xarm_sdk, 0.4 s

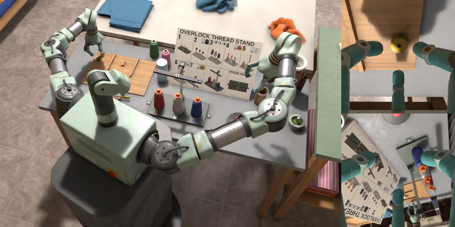R 568 -311 304, -5 29 -96, -78 59 22, 67, tips 0 -41 147, 36 21 147, -36 21 147. L 519 561 63, 0 0 -100, -74 67 0, 46, tips 0 30 146, 27 -15 146, -27 -15 147. Base. Camera -373 -507 1321, 49 32 -81, 54 -84 -1
right.set_servo_cartesian([568.5, -311.0, 304.5, 167.2, 11.5, -129.8])
right.set_gripper_position(403)
right.move_thumb(0.0, -41.5, 146.8)
right.move_index(36.3, 20.7, 146.7)
right.move_middle(-36.1, 21.0, 146.7)
left.set_servo_cartesian([519.4, 560.8, 62.9, 179.8, 0.0, -132.2])
left.set_gripper_position(272)
left.move_thumb(0.0, 30.4, 146.1)
left.move_index(27.0, -15.4, 146.4)
left.move_middle(-26.9, -15.1, 146.7)
base.move(0.0, 0.0, 0.0)

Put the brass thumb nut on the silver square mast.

right.set_servo_cartesian([568.5, -310.8, 304.5, 167.1, 11.6, -129.8])
right.move_thumb(0.0, -41.1, 146.8)
right.move_index(36.4, 20.8, 146.7)
right.move_middle(-35.9, 21.2, 146.6)
left.set_servo_cartesian([518.6, 562.3, 46.5, 179.8, 0.0, -132.2])
left.set_gripper_position(204)
left.move_thumb(0.0, 24.6, 144.6)
left.move_index(18.3, -10.7, 143.5)
left.move_middle(-17.7, -10.4, 143.7)
